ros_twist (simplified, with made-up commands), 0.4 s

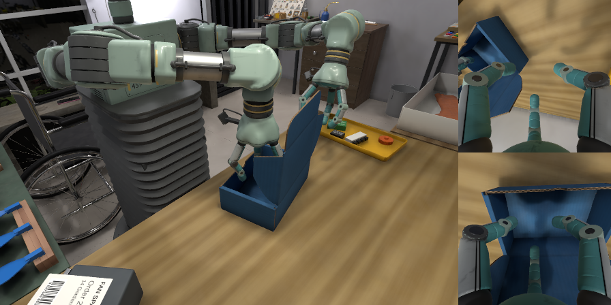R 577 -11 94, 0 0 -100, 32 95 0, 60, tips 0 -38 147, 33 19 147, -33 19 147. L 590 236 133, 9 -40 -91, -17 89 -41, 66, tips 0 41 147, 36 -20 147, -36 -21 146. Base. Camera 907 -396 485, -62 56 -56, 69 72 -5

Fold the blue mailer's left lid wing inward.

right_twist: {linear: {x: 0.012, y: 0.009, z: -0.063}, angular: {x: -0.02, y: 0.00, z: 0.09}}
right_gripper: {position: 0.060}
right_thumb: {thumb_x: 0.000, thumb_y: 0.000, thumb_z: 0.000}
right_index: {index_x: 0.000, index_y: 0.000, index_z: 0.000}
right_middle: {middle_x: 0.000, middle_y: 0.000, middle_z: 0.000}
left_twist: {linear: {x: 0.010, y: -0.037, z: 0.002}, angular: {x: -0.02, y: 0.00, z: 0.02}}
left_gripper: {position: 0.067}
left_thumb: {thumb_x: 0.000, thumb_y: 0.000, thumb_z: 0.000}
left_index: {index_x: 0.000, index_y: 0.000, index_z: 0.000}
left_middle: {middle_x: 0.000, middle_y: 0.000, middle_z: 0.000}
cmd_vel: {linear: {x: 0.000, y: 0.000}, angular: {z: 0.000}}
